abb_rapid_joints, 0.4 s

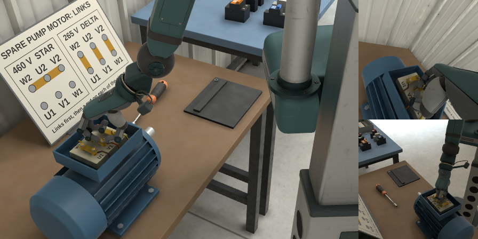R joints -93 44 115 -22 9, 12 559 202, -10 11 -99, 8 99 10, 3, tips 19 33 105, 19 60 107, 6 43 72. Torso joints 774. Base. Camera -720 336 868, 77 5 -64, 1 -100 -6
MoveAbsJ [-92.9,44.3,115.0,-22.3,9.4], vmax, fine, tool0;
g_MoveTo 3.4;
Set_thumb [18.7,33.3,105.1];
Set_index [18.6,60.1,107.5];
Set_middle [6.3,43.3,71.6];
Set_torso [774.0];
Set_base [0.0,0.0,0.0];

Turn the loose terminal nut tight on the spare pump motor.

g_MoveTo 0.3;
Set_thumb [9.0,36.0,105.1];
Set_index [27.2,55.2,107.6];
Set_middle [6.3,43.3,71.1];
